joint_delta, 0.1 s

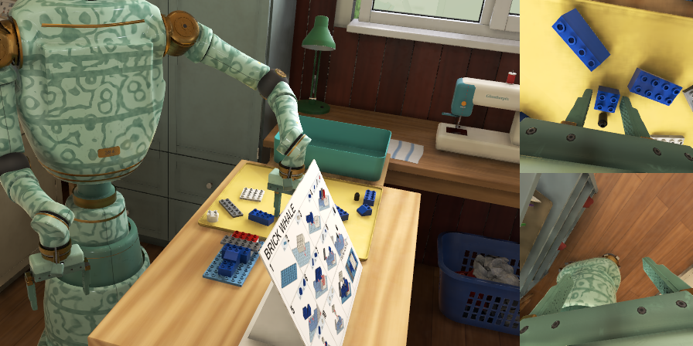R joints 3 -1 -6 96 36 -114 43, 358 -203 713, 0 0 -100, 0 -100 0, 110. L joints 39 59 -53 92 91 -92 -1, 430 395 823, 0 0 -100, -82 -57 0, 45. Torso joints 367. Base. Camera 1485 -445 1579, -74 52 -43, 55 84 7

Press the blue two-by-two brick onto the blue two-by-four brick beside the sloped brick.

L498499500498496505497500 B500500500
